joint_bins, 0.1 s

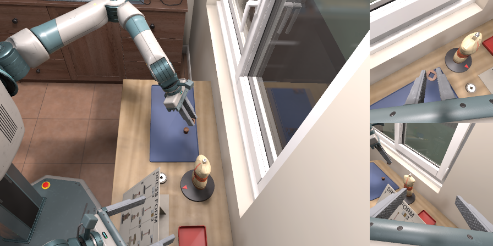R joints 41 39 -12 131 -120 81 4, 629 -190 400, 71 55 -43, 67 -72 17, 128. L joints 103 50 -109 107 -109 57 50, 712 265 250, 50 -12 -86, -24 -97 0, 26. Torso joints 723. Base. Camera 666 -423 1189, 2 58 -81, 99 9 8

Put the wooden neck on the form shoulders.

128 128 128 128 128 128 128 255 130 119 129 120 135 127 121 2 127 128 128 128
